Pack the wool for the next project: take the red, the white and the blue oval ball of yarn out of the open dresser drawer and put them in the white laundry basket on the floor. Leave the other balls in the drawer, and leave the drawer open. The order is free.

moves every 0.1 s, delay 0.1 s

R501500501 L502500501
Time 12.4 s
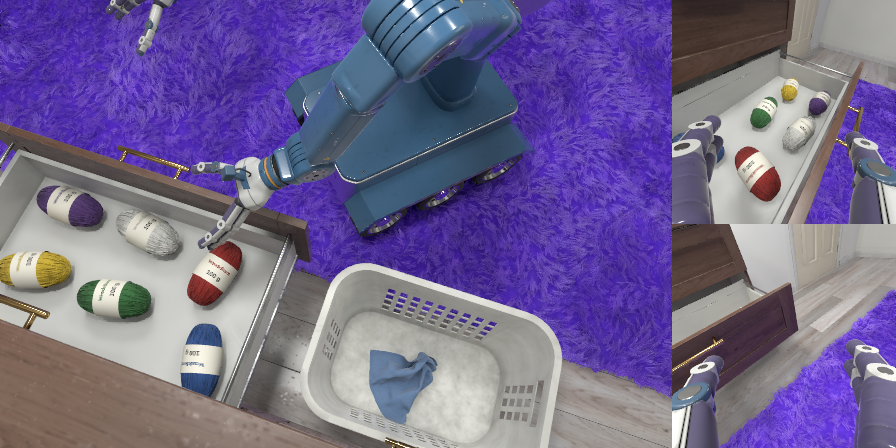C569 R388720448431548445445516582126t500425646i512574647m488574647e452617504 L439716343414549483479496598126t500575645i512426647m488426647e526615357

L501502500501500499500
L498508498505498496500
L495516495510496491500
L493523492514492487500
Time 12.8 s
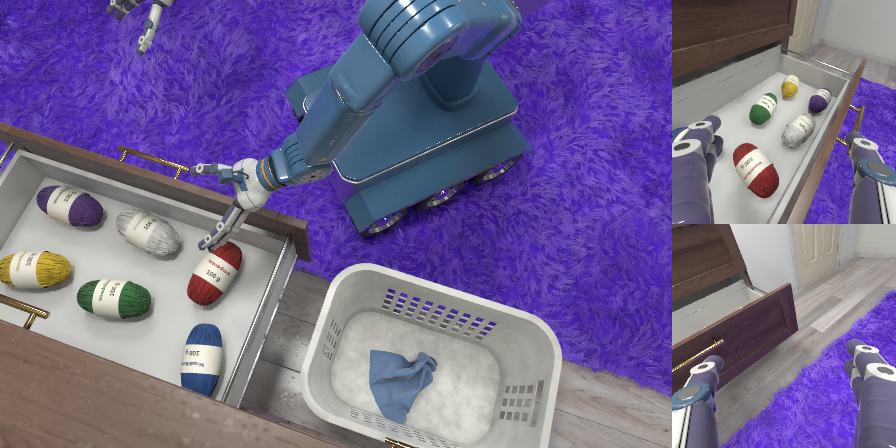C569 R388720448431548445445516582126t500425646i512574647m488574647e452617504 L438718343417553484477492597126t500575645i512426647m488426647e525615358

L495526489515489484500
L498524488513487483500
L501517490510488486500
L503509494505492492500
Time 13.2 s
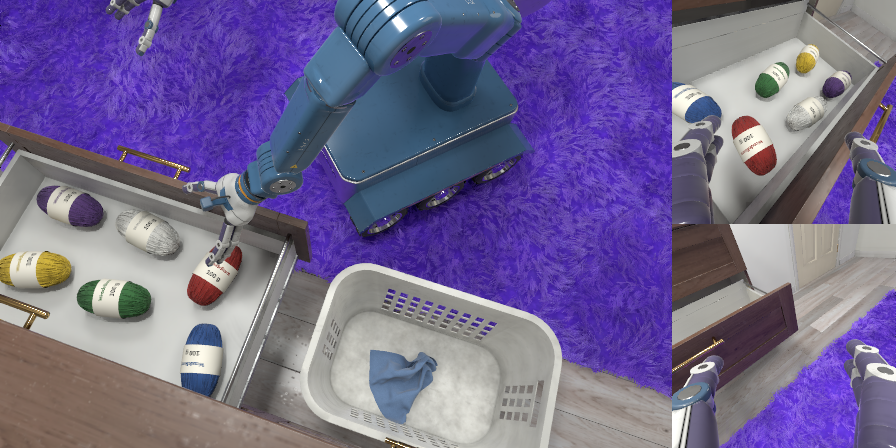C569 R388720448431548445445516582126t500425646i512574647m488574647e452617504 L436728339431571486462481590126t500575645i512426647m488426647e519617362

L504504498501496497500
hold
L503501502500500500500
hold
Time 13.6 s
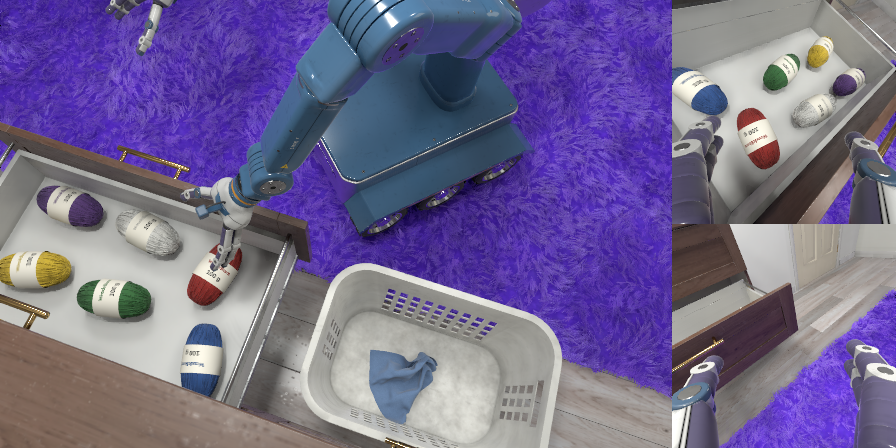C569 R388720448431548445445516582126t500425646i512574647m488574647e452617504 L436730337437576484453480586126t500575645i512426647m488426647e517618363

L503501501499502500500t500492500i500508500m500508500
L503501499497505500500t500488500i500512500m500512500
L502502497494510500500t500489500i500511500m500511500
L502503495491515499500t500496501i500502501m500502501
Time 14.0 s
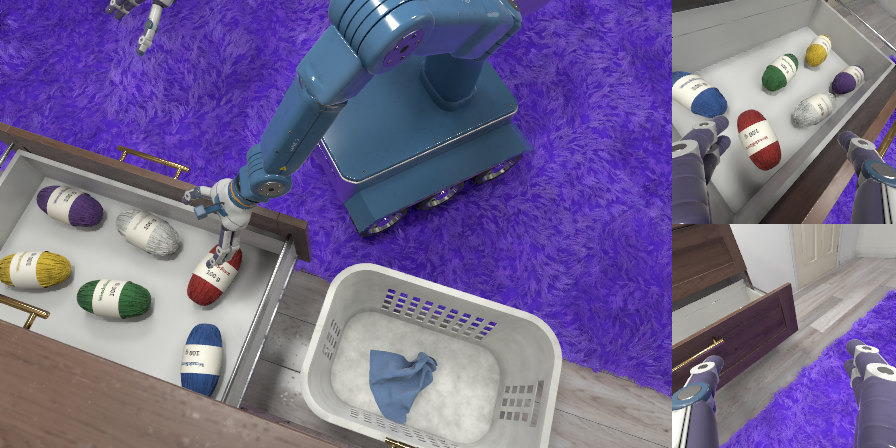C569 R388720448431548445445516582126t500425646i512574647m488574647e452617504 L435730336437576485458482589113t500566646i512436647m488436647e517618362

L502504494489518499500t500504500i500500499m500500499
L501504493487520499500t500500499i500503499m500503499
L502505493485522499500t500498499i500503499m500503499
L502506494484522498500t500495499i500502500m500502500
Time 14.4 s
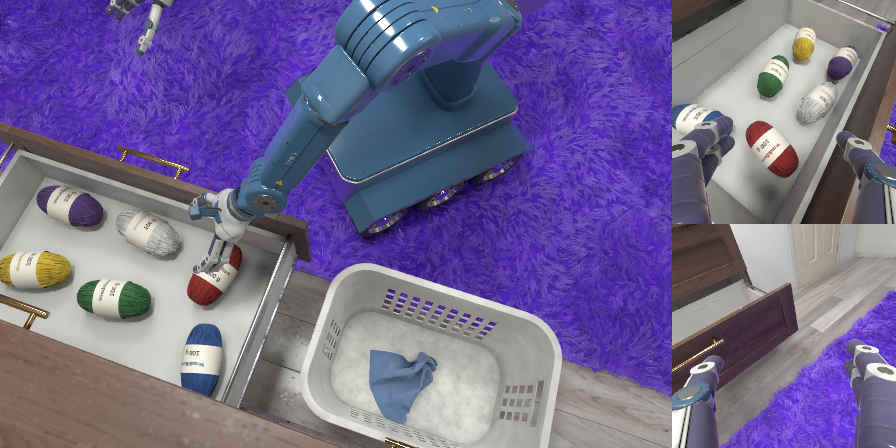C569 R388720448431548445445516582126t500425646i512574647m488574647e452617504 L434731332435575490483499599108t500565646i512439646m488439646e519621358

L502507495485522498500t500487502i500510502m500510502
L503507497485522498500t500500501i500501500m500501500
L504508497485523498500t500502500i500498500m500498500
L503508498485523499500
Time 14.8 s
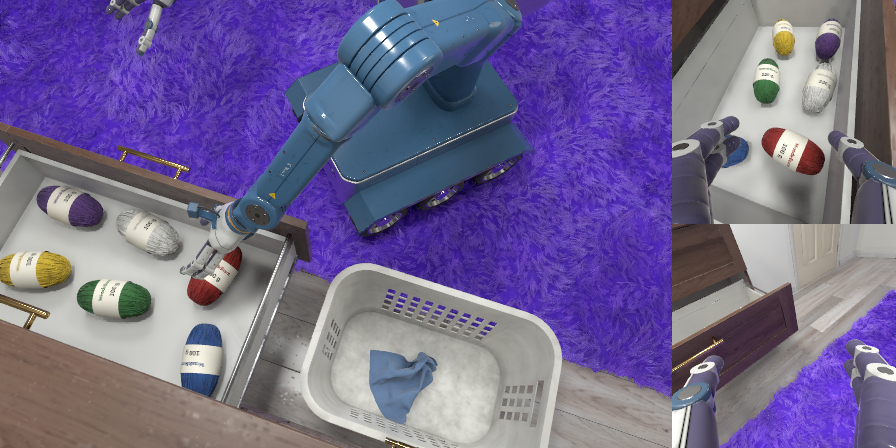C569 R388720448431548445445516582126t500425646i512574647m488574647e452617504 L434733329435576494515520597098t500558647i512444647m488444647e519624354

L503508499484523498500t500501499
L504509499485522498500
L504509499485522498500
L504510500485522497500
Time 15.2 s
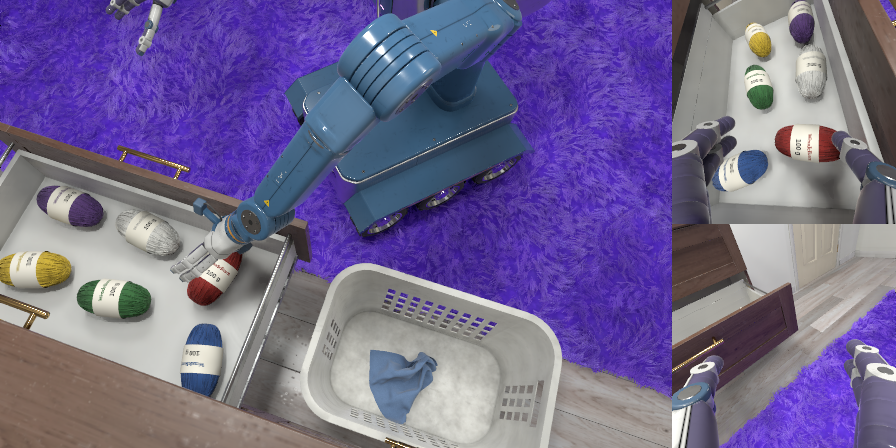C569 R388720448431548445445516582126t500425646i512574647m488574647e452617504 L434735328436577499542537583103t500561646i512440647m488440647e519627352

L503509500485522497500
L503509500485523497500
L504508500486523497500
L504509501486522497500
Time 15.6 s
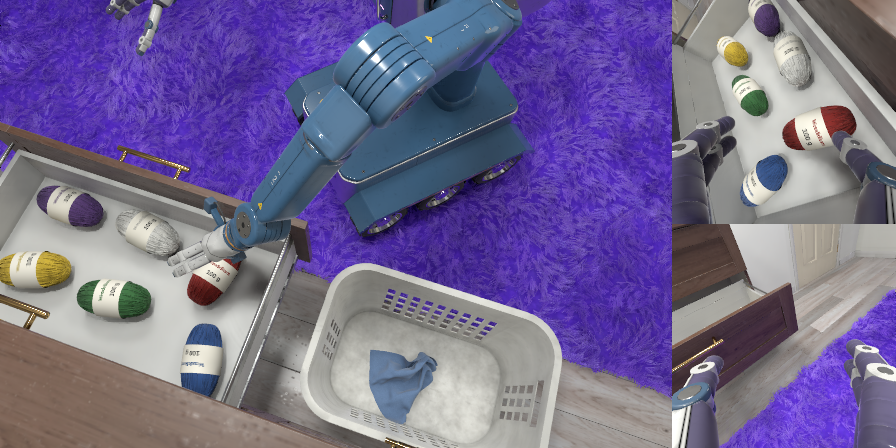C569 R388720448431548445445516582126t500425646i512574647m488574647e452617504 L435739327441580503570550551103t500561646i512440647m488440647e518629351

L504508500486523496500
L503508500486523496500
L503508500486522496500
L504509500486523496500
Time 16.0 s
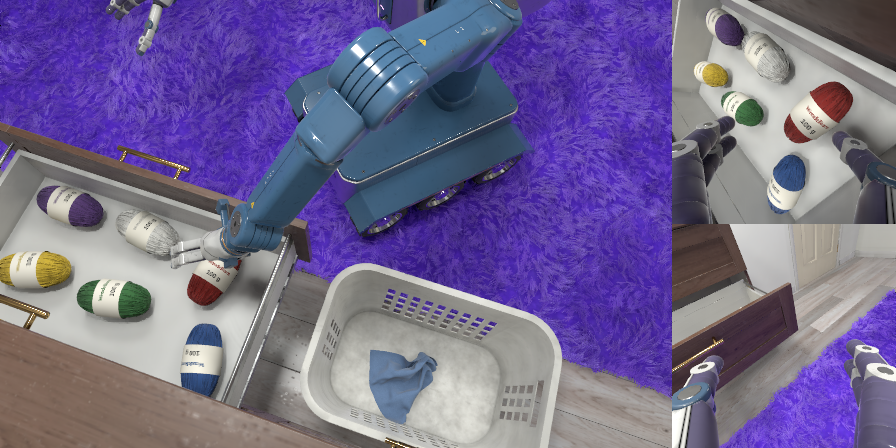C569 R388720448431548445445516582126t500425646i512574647m488574647e452617504 L436742326447584505584552515103t500561646i512440647m488440647e516631351

L504508500486523495500
L503508500486523495500
L503507501487521495500
L503506501489519495500
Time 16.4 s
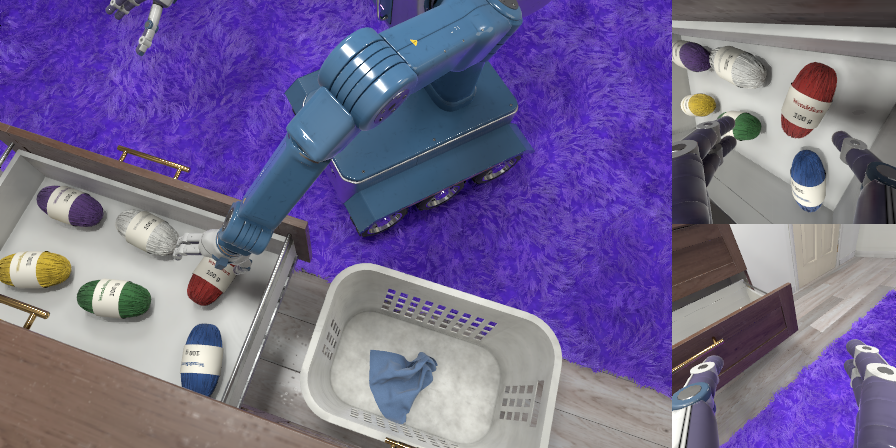C569 R388720448431548445445516582126t500425646i512574647m488574647e452617504 L437746326454589504586545476103t500561646i512440647m488440647e513633353

L503505500491516496500
L503504500492513497500
L502503500494509498500
L501502500497505499500
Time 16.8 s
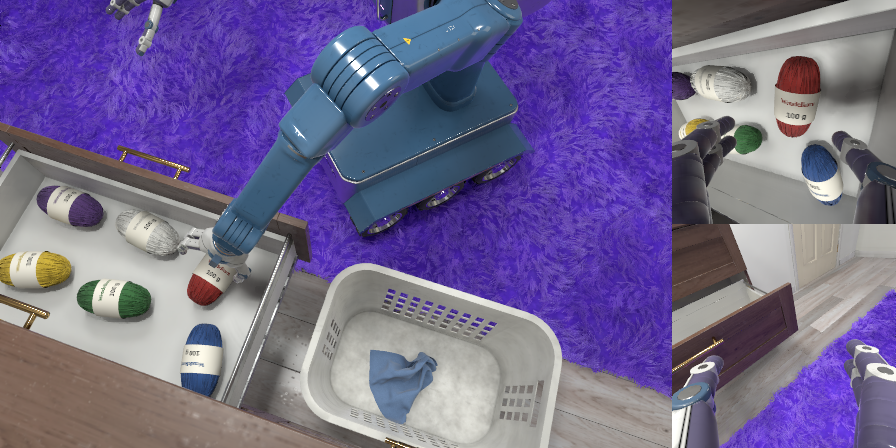C569 R388720448431548445445516582126t500425646i512574647m488574647e452617504 L437747326460592502580536453103t500561646i512440647m488440647e511634354

hold
L502500501500500500500
L502500501
hold
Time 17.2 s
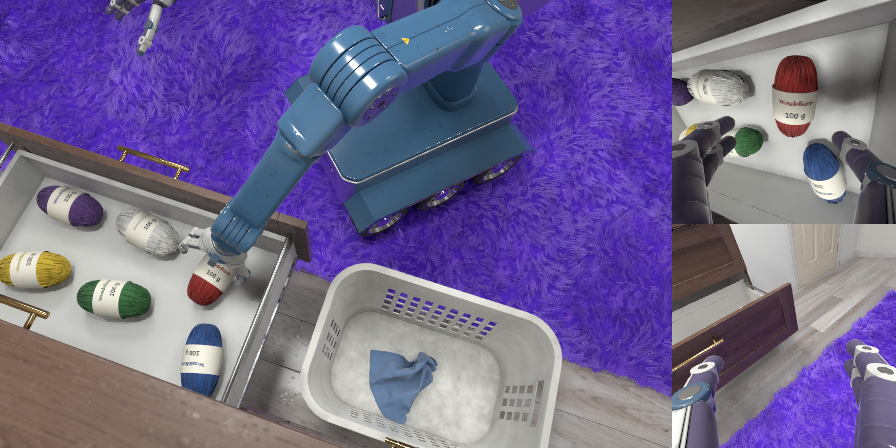C569 R388720448431548445445516582126t500425646i512574647m488574647e452617504 L437748326461592502579534450103t500561646i512440647m488440647e510634355

hold
hold
L502500501
hold
L502501501
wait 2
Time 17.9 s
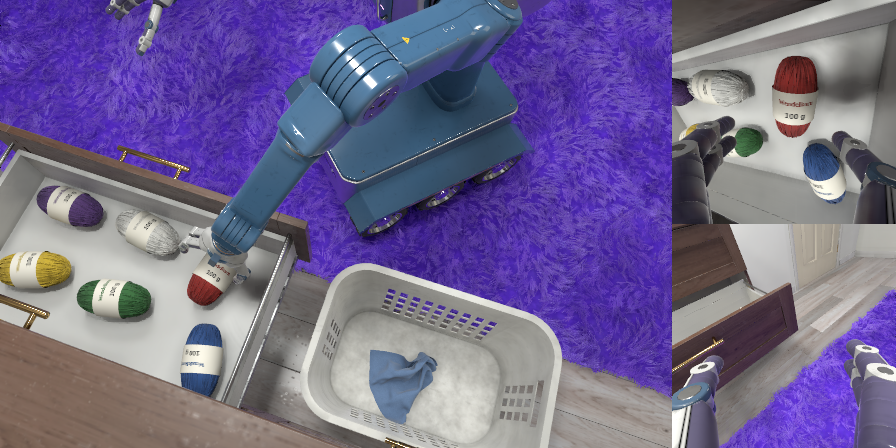C569 R388720448431548445445516582126t500425646i512574647m488574647e452617504 L438748326461592502579534450103t500561646i512440647m488440647e510634355

L499510501500500499500
L497521501499500498500
L494532502499500497500
L493538503499499497500t500494500i500504500m500504500
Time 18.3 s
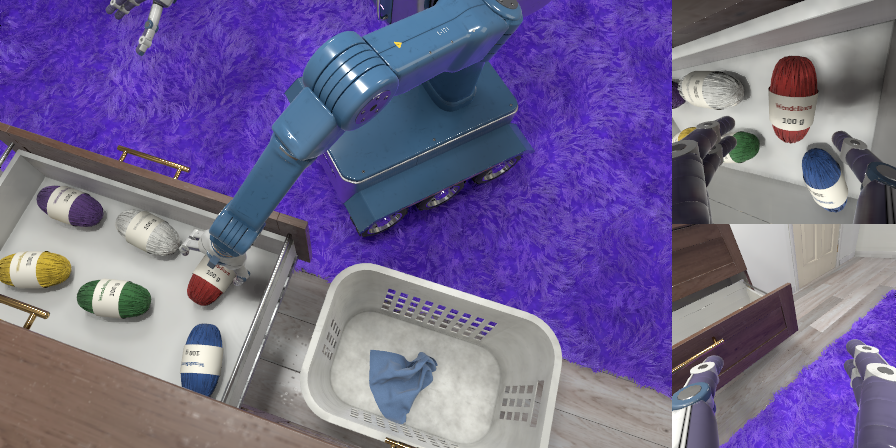C569 R388720448431548445445516582126t500425646i512574647m488574647e452617504 L436754326463593501580532450103t500561646i512440647m488440647e508638355

L493539504499499498500
L494537504498499499500i500504500m500504500
L495530503i500504500m500504500
L496522503499500500500i500504500m500504500
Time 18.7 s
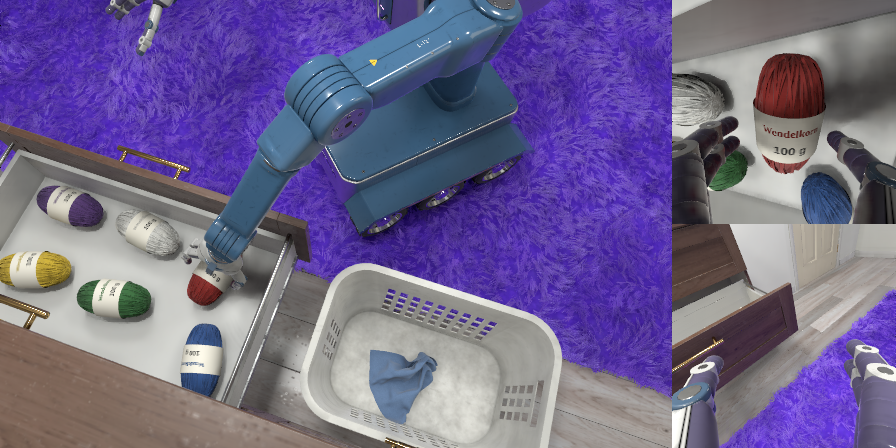C569 R388720448431548445445516582126t500425646i512574647m488574647e452617504 L433769327467594499582528450094t500555646i512444647m488444647e501651358

L498515503t500499500i500504500m500504500
L499511502t500497500i500504500m500504500
L500506501500500500500t500497500i500504500m500504500
Lt500497500i500504500m500504500
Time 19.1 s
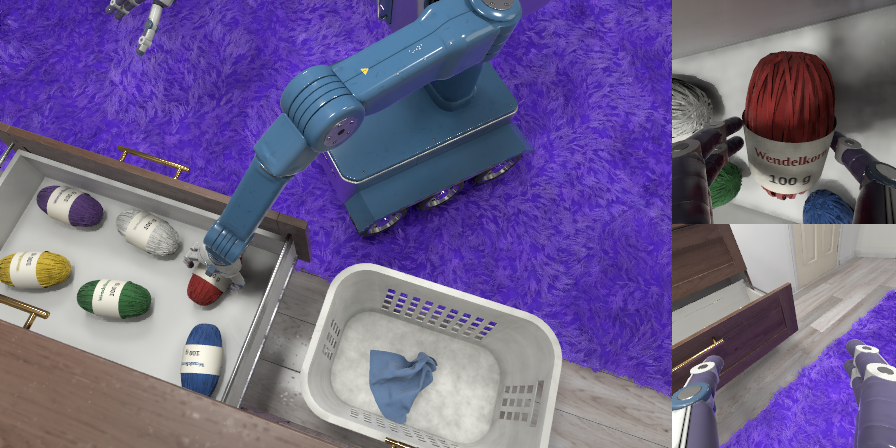C569 R388720448431548445445516582126t500425646i512574647m488574647e452617504 L431775328467594499582528450089t500554646i512449647m488449647e498659359

Lt500497500i500504500m500504500
Lt500497500i500504500m500504500
Lt500497500i500505500m500504500
Lt500502500i500505500m500505500
Lt500502500i500505500m500505500
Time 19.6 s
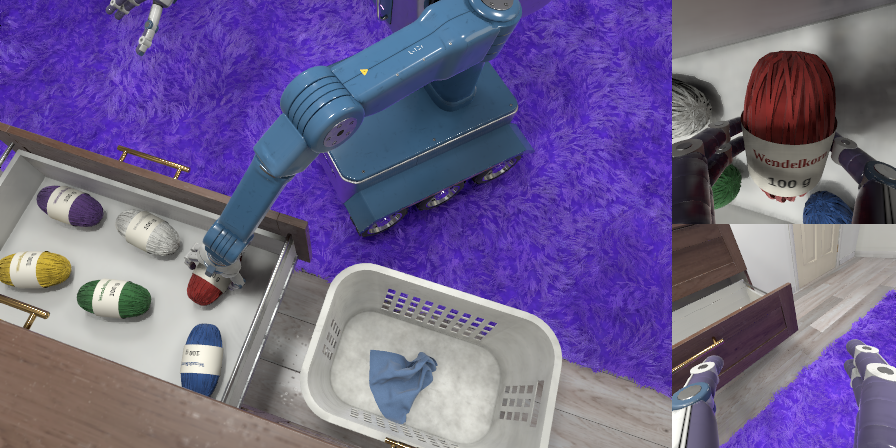C569 R388720448431548445445516582126t500425646i512574647m488574647e452617504 L431775328467595499582528450079t500550646i512454647m488454647e498659359

Li500505500m500505500
Li500499500m500505500
Lt500497500i500501500m500501500
Lt500483499i500510499m500509499
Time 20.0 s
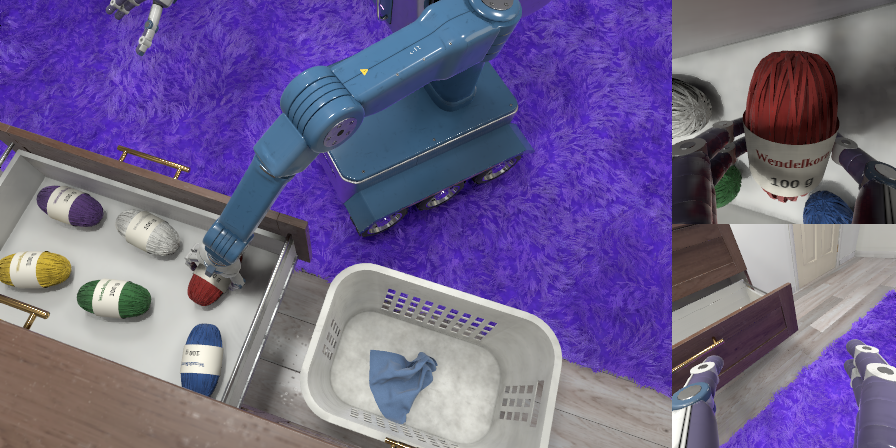C569 R388720448431548445445516582126t500425646i512574647m488574647e452617504 L431775328467594499582528450077t500552646i512458647m488459647e498659359

Lt500470496i500521497m500519497
Lt500462492i500527494m500528494
Lt500465493i500527494m500528494
Lt500464492i500530493m500530493
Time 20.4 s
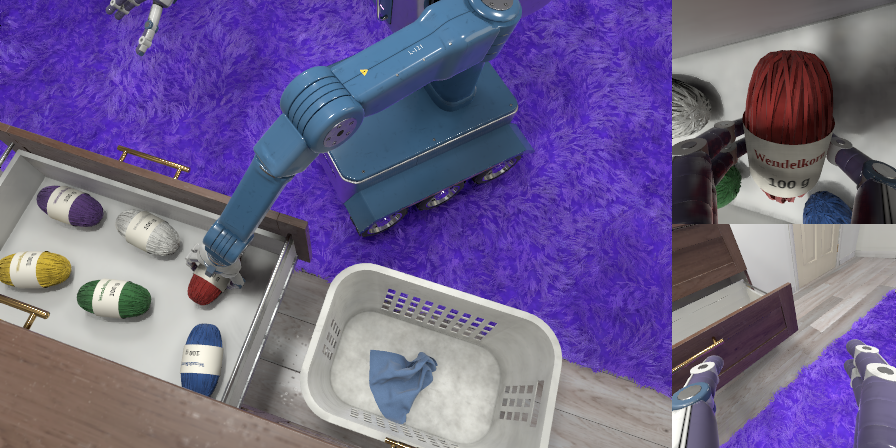C569 R388720448431548445445516582126t500425646i512574647m488574647e452617504 L431776328467595499582528450066t500544645i512461646m488461646e498659359

Lm500529493
hold
L502499501
hold
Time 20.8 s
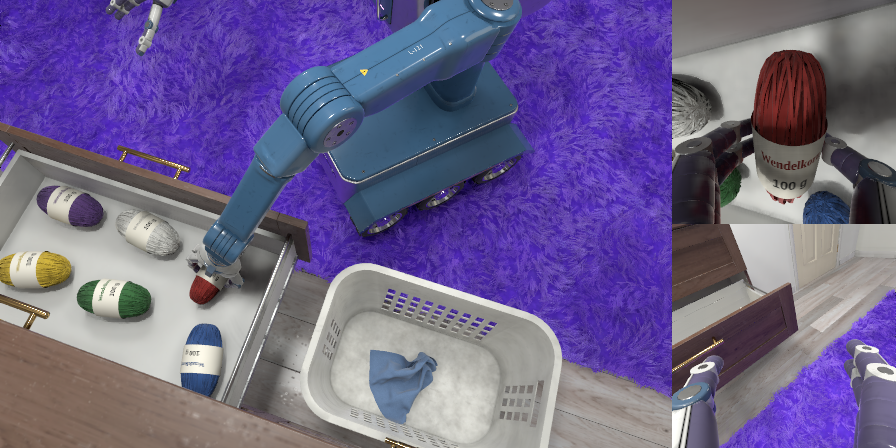C569 R388720448431548445445516582126t500425646i512574647m488574647e452617504 L431776328467595499582528450053t500538645i512468646m488468646e498659359

hold
Lt500467489i500527492m500527492
hold
L502495499500499501500
L503488494501498502500
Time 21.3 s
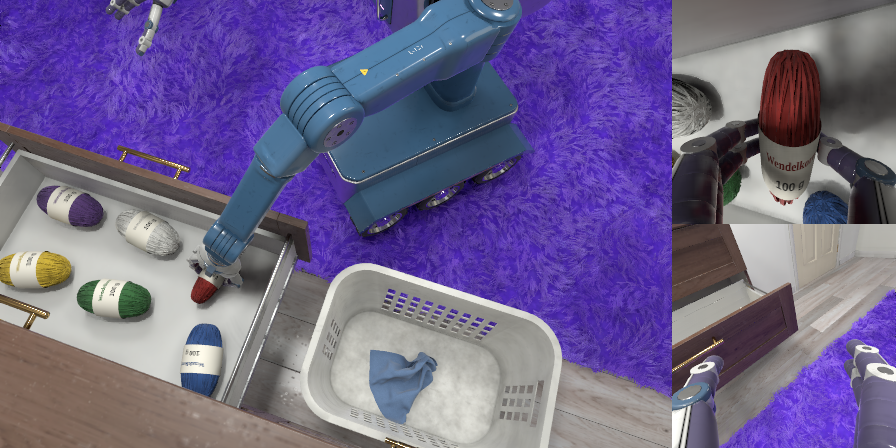C569 R388720448431548445445516582126t500425646i512574647m488574647e452617504 L431775328467595499582528450043t500533644i512473645m488473645e498659359

L504479489502497503500
L505471484504496503500
L506465480505495504500
L508462477505494505500
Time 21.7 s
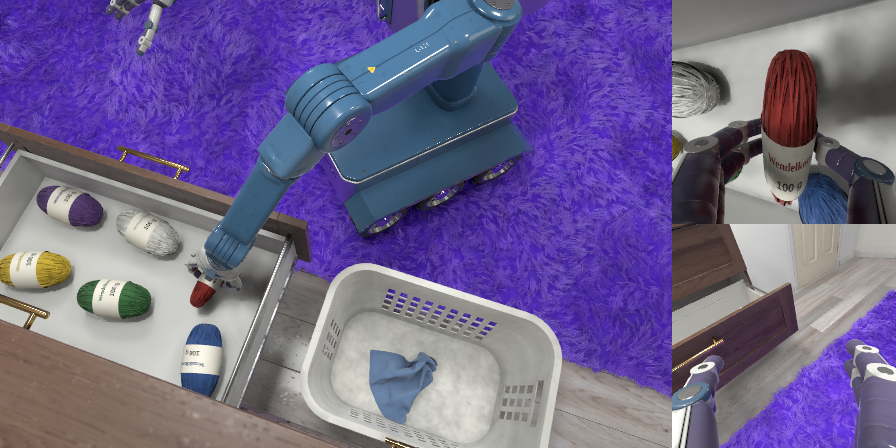C569 R388720448431548445445516582126t500425646i512574647m488574647e452617504 L432768323464593500583532454038t500530644i512475645m488475645e501654356

L509464478505495505500
L508468480505496504500
L507480487503497502500
L504491494501498501500
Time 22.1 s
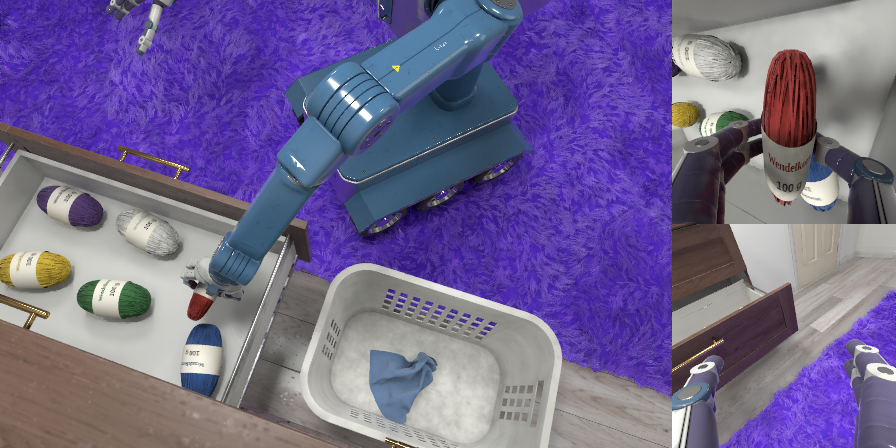C569 R388720448431548445445516582126t500425646i512574647m488574647e452617504 L435753314458591504584540463038t500530644i512475645m488476645e510646349

hold
L502500501
hold
L504495497501499501500
L507487491502498502500
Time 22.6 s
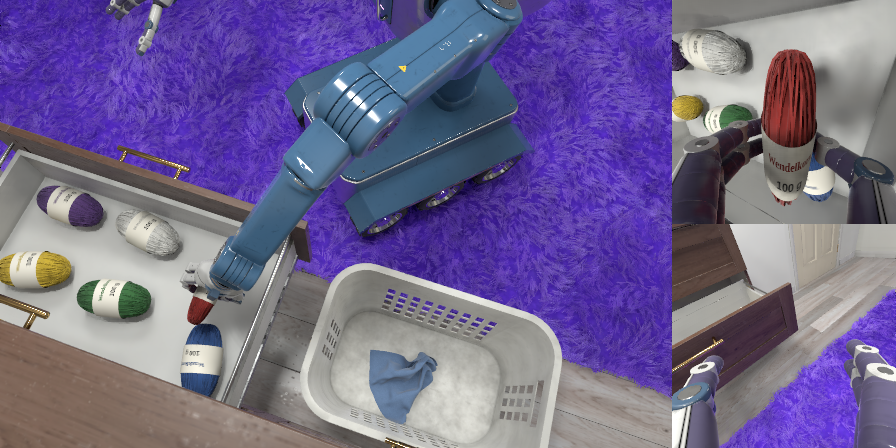C569 R388720448431548445445516582126t500425646i512574647m488574647e452617504 L435751312457590504584541465038t500530644i512475645m488476645e511644349

L512477483503497503500
L517471477505495504500
L523469471506494504500
L528469467507494504500
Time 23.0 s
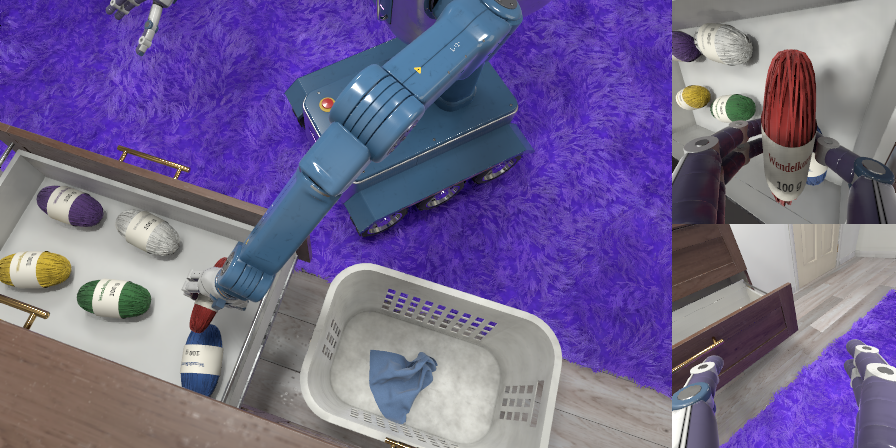C569 R388720448431548445445516582126t500425646i512574647m488574647e452617504 L439743306453588507584546471038t500530644i512475645m488476645e518641344

L534474465508493504500
L539481464509493505500
L543491465508493505500
L545500468507493504500
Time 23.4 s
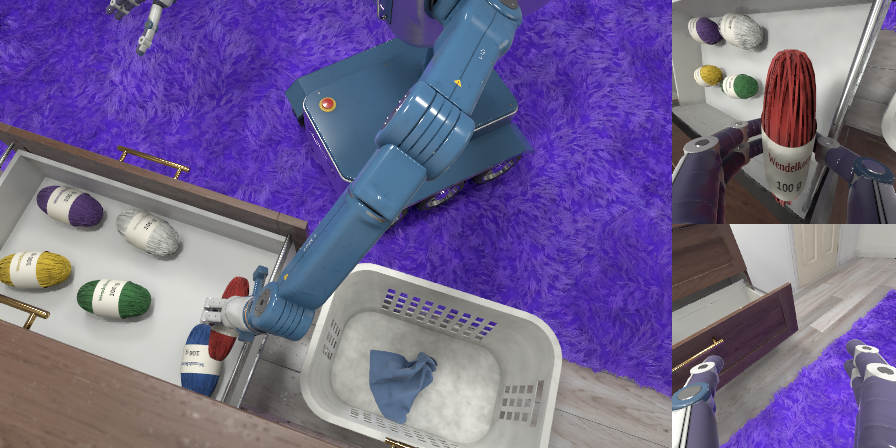C569 R388720448431548445445516582126t500425646i512574647m488574647e452617504 L452732292447584512582555484038t500530644i512475645m488476645e533640336

L546511471506492502500
L544522476504491499500
L539532482502491497500
L534539487500491496500
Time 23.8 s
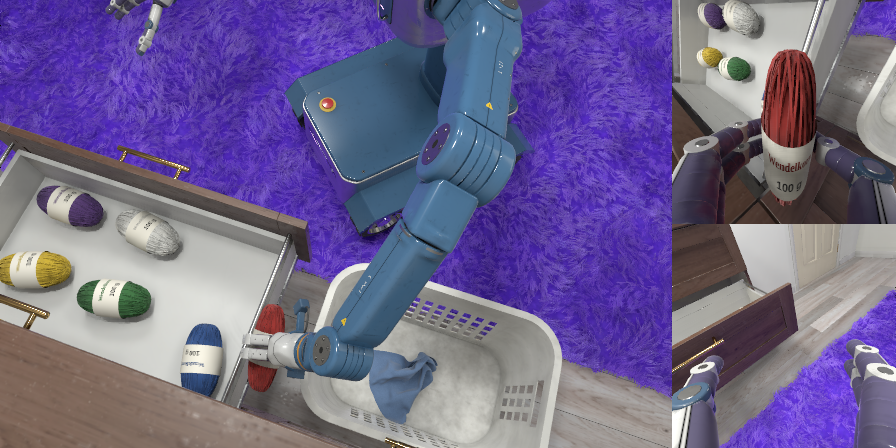C569 R388720448431548445445516582126t500425646i512574647m488574647e452617504 L469736280442581513581558498038t500530644i512475645m488476645e545647330

L531543490498491495500
L528546493497491494500
L527547495496491494500
L526546497496492494500
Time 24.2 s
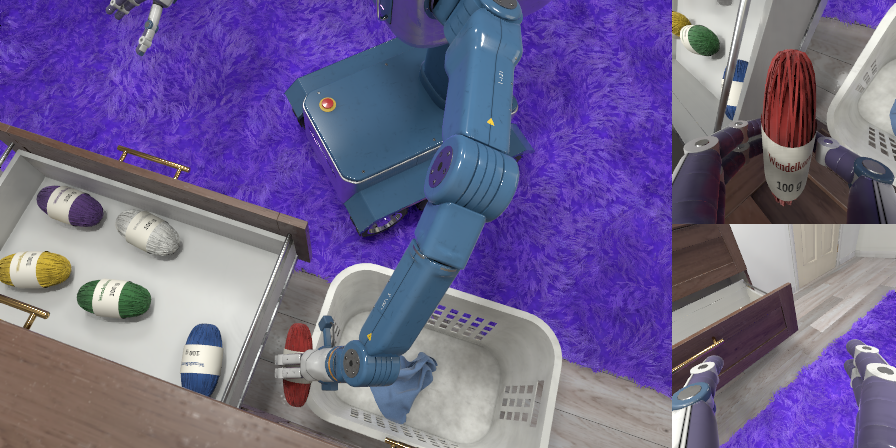C569 R388720448431548445445516582126t500425646i512574647m488574647e452617504 L482754275446584505584553508038t500530644i512475645m488476645e548655327

L527547499497492494500
L527547500497492493500
L527546501497493492500
L527546503497493492500
